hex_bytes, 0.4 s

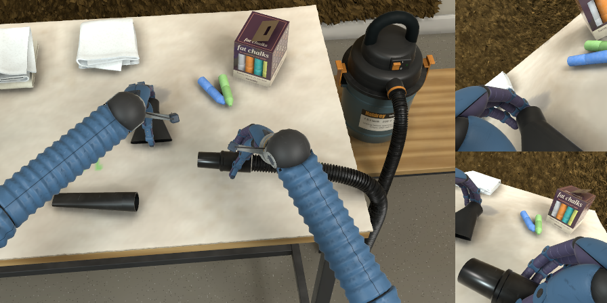R 36 1345 1044, -45 89 4, 10 0 100, 44, tips 14 15 146, 22 75 143, 6 75 142, -11 74 139. L -167 1386 1201, 12 98 18, 9 17 -98, 101, tips 15 16 141, 23 -101 142, 6 -99 142, -11 -102 138. Camera 1420, 1 78 63, 100 -1 0

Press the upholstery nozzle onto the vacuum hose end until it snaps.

800800800800800800BF98008008008008008008008008008008008008018037F580080080047B80D7018357F88278178007E280180A7BE7FF
